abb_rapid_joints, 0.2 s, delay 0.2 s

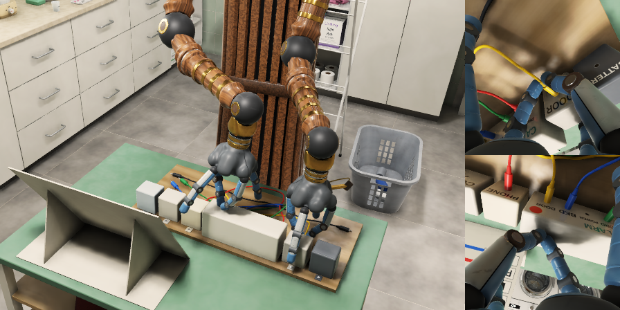R joints -2 33 -54 65 14 -86 -1, 673 63 974, 16 -14 -98, 63 77 0, 0, tips 0 -6 179, 125 0 173, 0 9 179, -124 0 173. L joints -41 20 65 77 -15 -80 -120, 648 293 905, 11 -2 -99, 15 99 0, 0, tips 0 10 180, 116 0 177, 2 -9 179, -115 0 177. Torso joints 694. Camera 1743 361 1854, -81 -21 -55, -28 96 5
T_ROB_R: MoveAbsJ [-2.2,33.5,-53.8,64.7,14.1,-86.4,-0.6], vmax, fine, tool0;
T_ROB_R: g_MoveTo 0.0;
T_ROB_R: Set_thumb [0.0,-5.7,178.8];
T_ROB_R: Set_index [124.9,0.1,172.8];
T_ROB_R: Set_middle [-0.2,8.8,178.6];
T_ROB_R: Set_ring [-124.0,0.4,172.7];
T_ROB_L: MoveAbsJ [-40.8,20.1,65.3,76.5,-15.1,-80.1,-120.4], vmax, fine, tool0;
T_ROB_L: g_MoveTo 0.0;
T_ROB_L: Set_thumb [0.0,10.1,180.0];
T_ROB_L: Set_index [116.1,0.2,177.0];
T_ROB_L: Set_middle [2.5,-8.9,178.7];
T_ROB_L: Set_ring [-115.2,0.4,177.2];
Set_torso [694.4];

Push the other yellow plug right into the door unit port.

T_ROB_R: MoveAbsJ [-2.6,33.2,-53.8,63.3,14.3,-84.8,-0.5], vmax, fine, tool0;
T_ROB_R: Set_thumb [0.0,0.7,175.5];
T_ROB_R: Set_index [124.8,0.0,172.9];
T_ROB_R: Set_middle [0.1,0.7,174.4];
T_ROB_R: Set_ring [-123.6,0.4,172.9];
T_ROB_L: MoveAbsJ [-41.2,19.1,65.3,77.8,-13.6,-80.2,-121.4], vmax, fine, tool0;
T_ROB_L: Set_thumb [0.0,-14.8,163.7];
T_ROB_L: Set_index [116.1,0.2,177.1];
T_ROB_L: Set_middle [-0.1,23.3,154.9];
T_ROB_L: Set_ring [-115.1,0.4,177.2];
Set_torso [693.4];
